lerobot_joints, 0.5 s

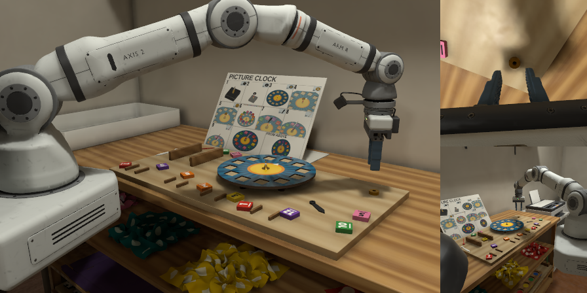R joints 51 67 46 0 68 -152, 526 -574 899, 0 1 -100, 98 19 0, 35. Torso joints 533. Base. Camera -443 -612 1201, 88 40 -27, 41 -91 -3
{"j1.pos": 51.0, "j2.pos": 66.6, "j3.pos": 45.5, "j4.pos": 0.4, "j5.pos": 67.9, "j6.pos": -152.0, "grip.pos": 31, "t1.pos": 532.7, "forward.pos": 0.0, "left.pos": 0.0, "turn_left.pos": 0.0}

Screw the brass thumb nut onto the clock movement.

{"j1.pos": 51.3, "j2.pos": 71.7, "j3.pos": 43.1, "j4.pos": 0.5, "j5.pos": 65.0, "j6.pos": -152.5, "grip.pos": 31, "t1.pos": 532.8, "forward.pos": 0.0, "left.pos": 0.0, "turn_left.pos": 0.0}
